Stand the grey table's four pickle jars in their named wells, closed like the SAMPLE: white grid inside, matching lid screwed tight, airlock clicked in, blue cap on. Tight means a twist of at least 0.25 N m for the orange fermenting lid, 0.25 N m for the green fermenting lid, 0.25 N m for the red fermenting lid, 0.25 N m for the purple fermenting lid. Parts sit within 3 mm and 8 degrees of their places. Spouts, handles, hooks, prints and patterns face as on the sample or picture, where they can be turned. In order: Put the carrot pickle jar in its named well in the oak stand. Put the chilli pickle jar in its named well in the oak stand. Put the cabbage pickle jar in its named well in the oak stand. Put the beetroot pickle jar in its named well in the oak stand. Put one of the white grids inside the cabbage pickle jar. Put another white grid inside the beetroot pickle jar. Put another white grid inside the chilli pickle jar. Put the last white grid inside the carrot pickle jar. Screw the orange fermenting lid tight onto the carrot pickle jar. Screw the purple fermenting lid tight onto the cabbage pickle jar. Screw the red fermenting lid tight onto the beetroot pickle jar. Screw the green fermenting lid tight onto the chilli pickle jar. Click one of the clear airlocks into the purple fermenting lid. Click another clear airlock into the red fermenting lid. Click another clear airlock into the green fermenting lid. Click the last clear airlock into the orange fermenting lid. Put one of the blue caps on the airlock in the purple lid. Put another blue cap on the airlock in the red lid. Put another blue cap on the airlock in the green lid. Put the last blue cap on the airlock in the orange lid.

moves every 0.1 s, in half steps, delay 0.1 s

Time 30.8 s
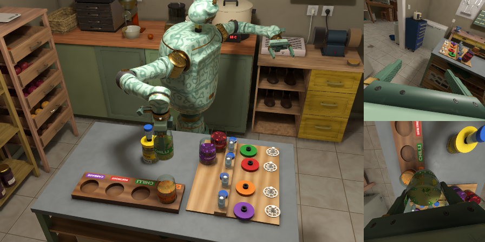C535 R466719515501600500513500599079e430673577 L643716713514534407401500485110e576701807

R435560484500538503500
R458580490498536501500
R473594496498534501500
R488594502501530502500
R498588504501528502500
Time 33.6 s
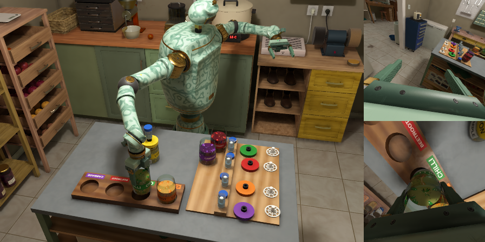C535 R447754502501600500554499584079e434682571 L643716713514534407401500485110e576702807

R492510494
R496512498
R500514500
R500518500
R500520503
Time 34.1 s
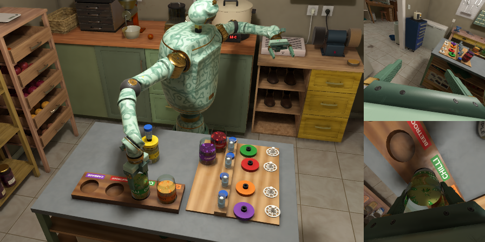C535 R446759501501600500554499584079e436684570 L643716713514534407401500485110e576702807

R500518503
R500516503
R498508501
hold
hold
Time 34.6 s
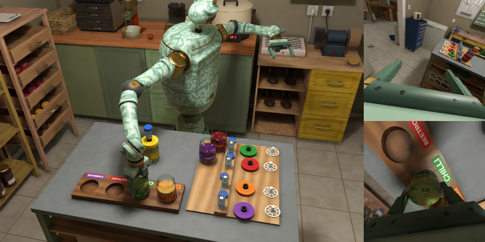C535 R446763501501600500554499584079e437685569 L643716713514534407401500485110e576702807

hold
R500502500500500500523
hold
hold
hold
R498492501
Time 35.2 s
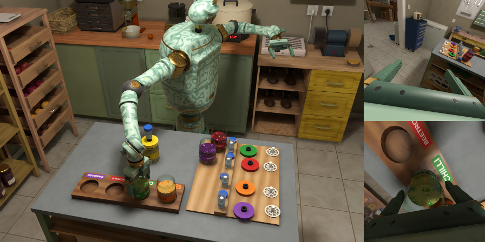C535 R446763501501600500554499584102e438685569 L643716713514534407401500485110e576702807

R500478500
R500460500
R501440502
R508432506500496500500
R521440516501488502500
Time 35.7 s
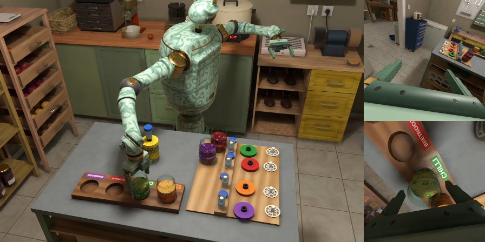C535 R447750502501600500552500586102e434681571 L643716713514534407401500485110e576702807

R541458531501480504500
R561476546502474506500e481488515
R566486552502470506500e485492513
R559492547502472506500e489494512
R554496541501470504500
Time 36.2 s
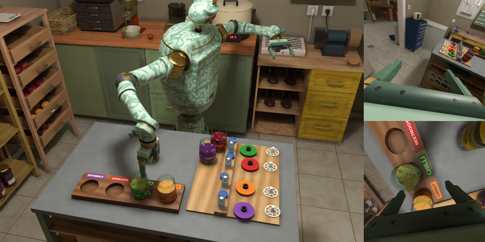C535 R462745513495600500530502595102e430678575 L643716713514534407401500485110e576702807

R553496539502468506500
R555496542502464506500
R560496544502464506500
R562496547501464507500
R566496549501464507500
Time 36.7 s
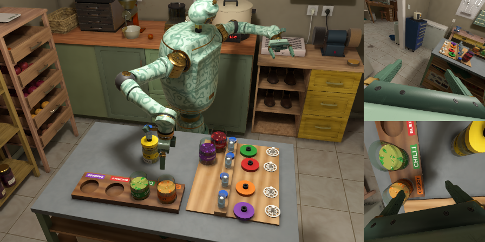C535 R477744525489599497497502600102e431677575 L643716713514534407401500485110e576702807

R567496551502464506500
R567496551502466506500
R566496549501464507500
R567498551501464507500
R567500551499464506500
